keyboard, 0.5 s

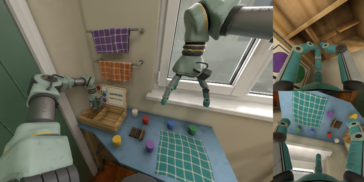R 171 183 301, 0 100 0, -83 0 56, 142, tips 0 -82 147, 71 41 147, -71 41 147. L -331 482 605, 2 100 0, -33 1 -94, 0, tips 0 10 144, 5 -4 142, -5 -4 142. Base. Head 34 28. Camera 551, 0 47 88, 100 0 0

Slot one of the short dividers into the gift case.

L> f5 z21
